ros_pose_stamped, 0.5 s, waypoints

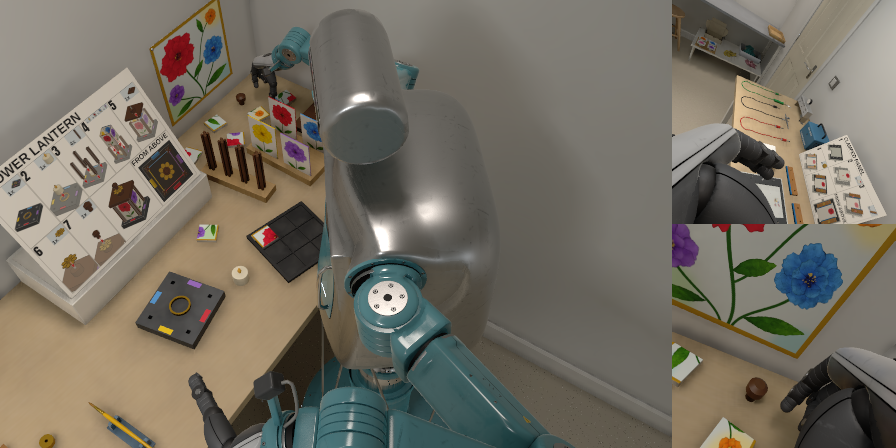R 272 -686 83, 14 10 -99, 56 -83 0, 40, tips 15 9 124, 15 84 126, 6 44 74. L 317 429 575, 69 -64 -33, -55 -76 34, 96, tips 15 12 123, 21 -106 124, 4 -106 125. Base. Camera 136 687 1279, -2 -60 -80, -100 6 -2
right_pose: {position: {x: 0.2724, y: -0.6857, z: 0.0834}, orientation: {x: -0.952, y: -0.292, z: -0.082, w: 0.027}}
right_gripper: {position: 0.0396}
right_thumb: {thumb_x: 0.0153, thumb_y: 0.0094, thumb_z: 0.1243}
right_index: {index_x: 0.0149, index_y: 0.0844, index_z: 0.1257}
right_middle: {middle_x: 0.0062, middle_y: 0.0436, middle_z: 0.0741}
left_pose: {position: {x: 0.3167, y: 0.4288, z: 0.5749}, orientation: {x: 0.800, y: -0.156, z: 0.491, w: 0.307}}
left_gripper: {position: 0.0960}
left_thumb: {thumb_x: 0.0151, thumb_y: 0.0119, thumb_z: 0.1231}
left_index: {index_x: 0.0212, index_y: -0.1056, index_z: 0.1243}
left_middle: {middle_x: 0.0041, middle_y: -0.1061, middle_z: 0.1253}
base: {forward: 0.0000, left: 0.0000, turn_left: 0.000}

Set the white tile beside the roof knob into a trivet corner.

right_pose: {position: {x: 0.2943, y: -0.6750, z: 0.0131}, orientation: {x: -0.953, y: -0.289, z: -0.086, w: 0.025}}
right_gripper: {position: 0.0398}
right_thumb: {thumb_x: 0.0153, thumb_y: 0.0091, thumb_z: 0.1243}
right_index: {index_x: 0.0149, index_y: 0.0838, index_z: 0.1257}
right_middle: {middle_x: 0.0063, middle_y: 0.0435, middle_z: 0.0734}
left_pose: {position: {x: 0.3166, y: 0.4288, z: 0.5747}, orientation: {x: 0.800, y: -0.156, z: 0.491, w: 0.307}}
